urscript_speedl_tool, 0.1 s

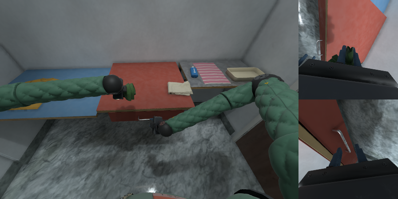R 17 724 470, -38 67 64, -6 67 -74, 40. L -172 479 539, -3 77 64, -4 -64 77, 15. Base. Head -3 45. Camera 809, 0 71 70, 100 0 0

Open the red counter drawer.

speedl(in_tool([-0.003, -0.011, -0.010, 0.12, -0.01, -0.14]), a=5) # right
rq_move(161) # right
speedl(in_tool([-0.006, 0.000, -0.001, 0.00, 0.00, 0.00]), a=5) # left
rq_move(234) # left
set_base([0.000, 0.000, 0.00])
set_head([0.00, 0.00])
